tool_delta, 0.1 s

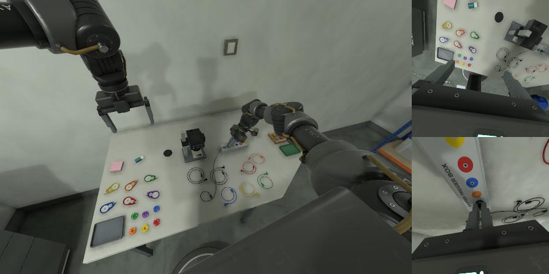R 148 677 594, -45 88 -13, 28 0 -96, 6. L -246 318 371, 0 100 0, 92 0 39, 110. Camera 728, 0 72 70, 100 0 0

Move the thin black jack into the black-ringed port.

R505500509500501500494 L502501501500500500500
